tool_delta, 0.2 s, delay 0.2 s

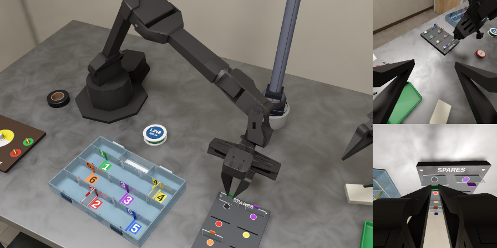R 89 670 466, -24 91 -32, 90 9 -43, 11. L 319 555 436, -73 64 -23, -30 0 95, 66. Camera 728, -1 70 71, 100 1 0

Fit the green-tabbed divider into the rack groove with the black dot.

R501498508494500502495 L500500500500500500500
